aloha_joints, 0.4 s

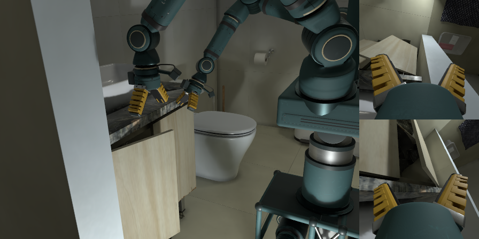R joints 4 65 14 97 -38 4 -17, 602 28 801, 28 49 -82, -80 60 9, 87. L joints 27 26 -3 105 -25 41 -12, 471 436 938, 0 0 -100, 0 100 0, 87. Torso joints 110. Camera -31 1090 1208, 49 -80 -35, -86 -51 -5
[0.470, 0.462, -0.055, 1.836, -0.433, 0.713, -0.206, 1.00, 0.072, 1.126, 0.243, 1.691, -0.656, 0.062, -0.299, 1.00, 0.110]

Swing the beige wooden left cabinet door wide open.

[0.471, 0.463, -0.055, 1.835, -0.432, 0.714, -0.207, 1.00, 0.306, 1.373, 0.522, 1.527, -0.863, 0.137, -0.599, 1.00, 0.110]
